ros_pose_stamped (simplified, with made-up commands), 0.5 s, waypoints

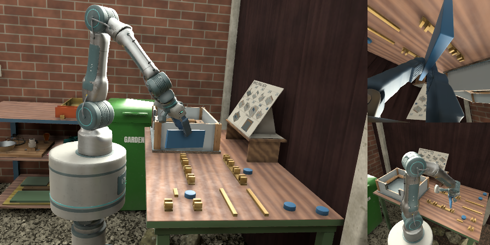R 442 -70 972, 46 31 -83, -57 82 -1, 10. Base. Camera 459 -1329 1312, -2 97 -23, 100 4 7
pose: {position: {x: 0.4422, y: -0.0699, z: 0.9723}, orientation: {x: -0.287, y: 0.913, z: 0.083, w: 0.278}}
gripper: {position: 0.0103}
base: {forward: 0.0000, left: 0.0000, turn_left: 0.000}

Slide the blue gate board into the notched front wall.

pose: {position: {x: 0.4033, y: 0.1182, z: 1.0180}, orientation: {x: -0.443, y: 0.850, z: 0.134, w: 0.250}}
gripper: {position: 0.0003}
base: {forward: 0.0001, left: -0.0002, turn_left: 0.000}
